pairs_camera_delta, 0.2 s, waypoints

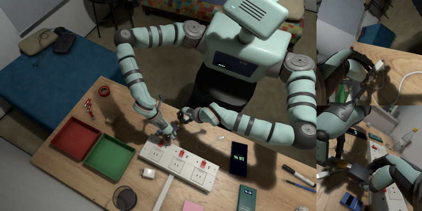R 52 119 882, 21 38 90, 61 67 -42, 30, tips 13 18 104, 20 61 105, 5 59 105. L 119 70 917, -20 60 77, 68 65 -34, 13, tips 13 -27 105, 20 -53 106, 5 -52 106. Camera 881, 0 -51 -86

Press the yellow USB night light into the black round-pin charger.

R: position x=-1 y=+0 z=+0 rotation rx=-0.1 ry=+0.0 rz=+0.2 grip=-15 thumb thumb_x=+2 thumb_y=+16 thumb_z=-4 index index_x=-1 index_y=-9 index_z=-2 middle middle_x=+0 middle_y=-6 middle_z=-1 | L: position x=-2 y=+0 z=+1 rotation rx=+0.0 ry=+0.3 rz=+0.0 grip=-12 thumb thumb_x=+2 thumb_y=-17 thumb_z=-6 index index_x=-2 index_y=+8 index_z=-3 middle middle_x=-1 middle_y=+9 middle_z=-4
